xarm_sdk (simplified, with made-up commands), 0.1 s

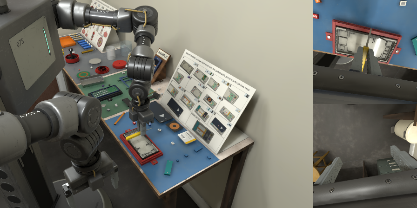R 400 -329 179, 0 0 -100, 73 68 0, 110. L 461 45 79, 0 0 -100, 64 -77 0, 11. Base. Camera 613 -728 797, -10 80 -60, 99 12 0
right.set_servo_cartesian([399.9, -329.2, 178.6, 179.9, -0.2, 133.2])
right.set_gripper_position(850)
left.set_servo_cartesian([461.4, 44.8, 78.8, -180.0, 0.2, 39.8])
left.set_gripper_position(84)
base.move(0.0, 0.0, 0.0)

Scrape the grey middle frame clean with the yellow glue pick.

left.set_servo_cartesian([460.9, 31.5, 78.6, -180.0, 4.7, 39.8])
left.set_gripper_position(0)
